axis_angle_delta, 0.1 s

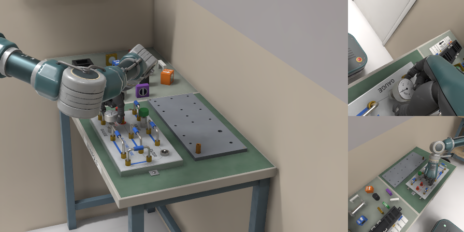R 441 -108 62, -1 -1 -100, -42 91 -1, 31, tips 16 15 125, 15 79 126, 7 43 74, -10 40 66, -21 39 59. Base. Camera 8 -1581 840, 35 82 -45, 92 -38 2

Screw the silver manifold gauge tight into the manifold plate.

position: 0.0 0.1 0.0; rotation: 0.01 0.02 1.00 25.0; gripper: 2.6; thumb: 0.0 0.5 0.0; index: 0.0 -0.5 0.0; middle: 0.0 0.0 0.0; ring: 0.0 0.0 0.0; little: 0.1 0.0 -0.1
base: 0.0 0.0 0.0
